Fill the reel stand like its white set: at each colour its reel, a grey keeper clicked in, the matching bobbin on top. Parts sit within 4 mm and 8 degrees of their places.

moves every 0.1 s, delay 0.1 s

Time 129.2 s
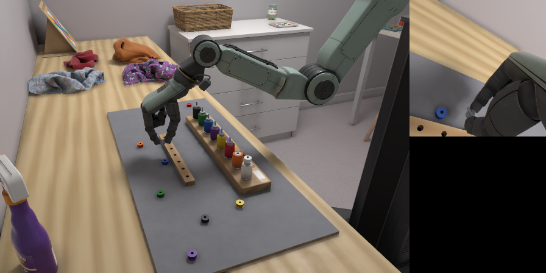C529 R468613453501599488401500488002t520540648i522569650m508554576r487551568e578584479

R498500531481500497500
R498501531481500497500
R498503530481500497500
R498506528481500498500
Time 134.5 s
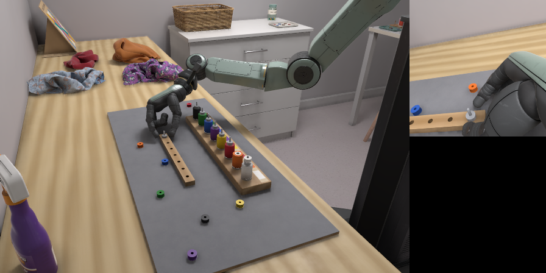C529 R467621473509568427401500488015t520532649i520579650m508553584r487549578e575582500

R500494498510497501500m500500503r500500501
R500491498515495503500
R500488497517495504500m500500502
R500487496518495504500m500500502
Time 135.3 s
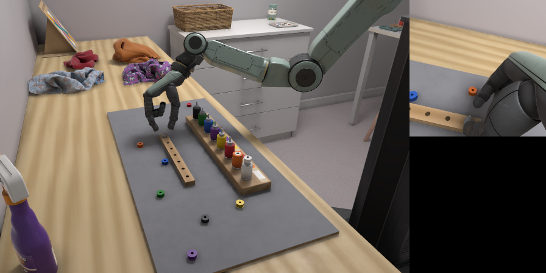C529 R468614473509592461403499476012t519534649i520578650m508553589r487549579e574582494

R502496492517495505500t500501500i500498499m500500501r500499500
R503500493517495506500i500498500
R502502495517495506500t500502500i500496500m500500499r500500499
R501502497514495505500t500507498i501492498m500499496r500500496
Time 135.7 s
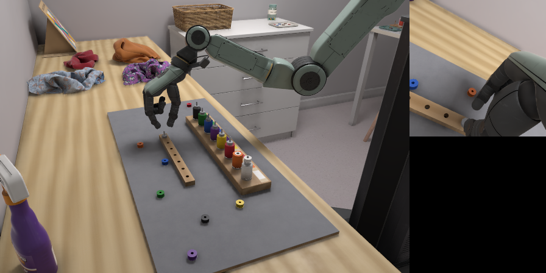C529 R468612471503599486405498469008t520536648i521574650m508553590r487548579e575583489

R500501498507497503500t500501500i500501500m499500500r500500501
Rm500500502r500500502
hold
Rt500499501
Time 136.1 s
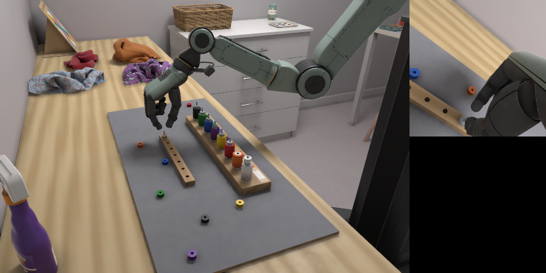C529 R468612470498600499407498464005t520538648i521573650m508553589r487548579e577584486

R500501500
R500506501
R500511501t500503500i500499500
R500512501t500506500i500496501
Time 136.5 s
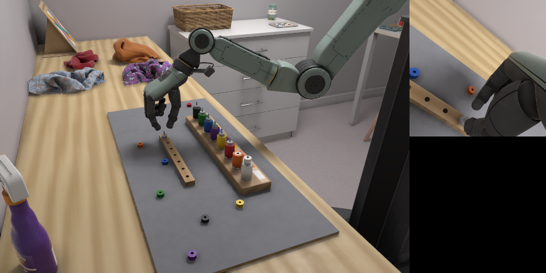C529 R468614471498600499407498464006t519538649i521574650m508553590r487548580e577584486

R500510500t500506500
R500507500t500505500i501495500
Rt500505500i501493500
R501501500t500505500i501493500
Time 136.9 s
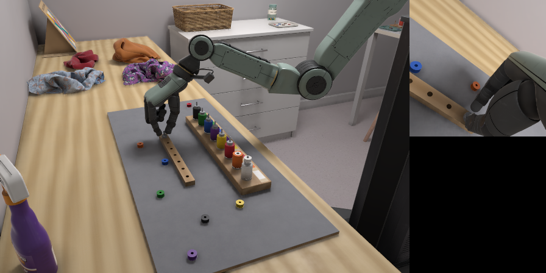C529 R468618471498600499407498464000t520544649i522569651m508553590r487548580e578585486

R500501500t500505500i501494500
Rt500503499i501495498m500500499
Rt501507497i501492497m500500498r500500498
Rt501511496i502489496m500499496r500500496
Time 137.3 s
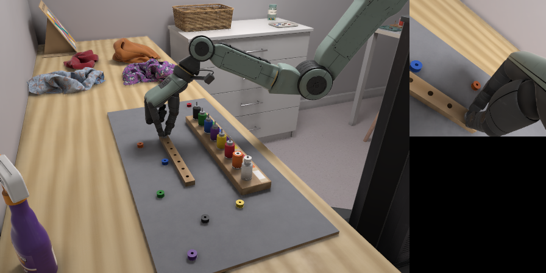C529 R468618471498600499407498464000t519546650i522566651m508553590r487548580e578585486

Ri502489496
R500497500t501511496i502488496m500500496r500500496
R500489500m500500496r500500497
R504479497501500500500i501489496m500500496r500500497
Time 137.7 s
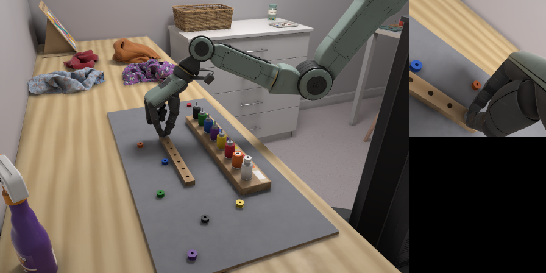C529 R468617471498600499407498464000t519547649i523565651m508552585r487548575e578584486

R512469490m500500496r500501497
R522467481
R532474473m500500496r500501497
R539484467
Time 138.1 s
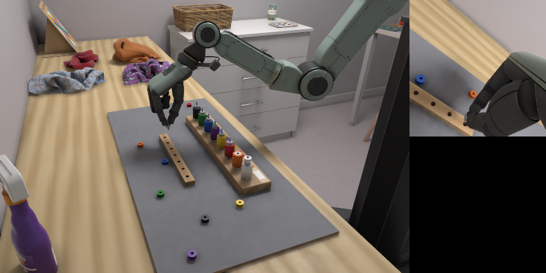C529 R475605465498600500407498464000t519546648i522565650m508552580r487549572e581586483

R541490465t503511497m500500497r500501497
R542492465
R542493465m500501498r500501498
R542494464
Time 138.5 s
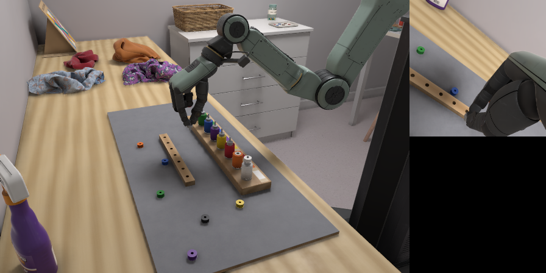C529 R490600452497600500407498464000t519546649i522565650m508552577r486550569e590590479

R542494464
R541496465
R540500466
R535505471
